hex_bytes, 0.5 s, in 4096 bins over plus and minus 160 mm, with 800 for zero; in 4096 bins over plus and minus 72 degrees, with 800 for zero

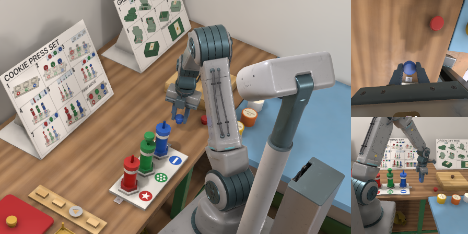R 191 1299 1500, 0 100 1, 95 0 -31, 30. Base. Camera 1367, 9 65 75, 99 -13 0

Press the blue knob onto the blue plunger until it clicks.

3397493017FE7F473CD7C800800800
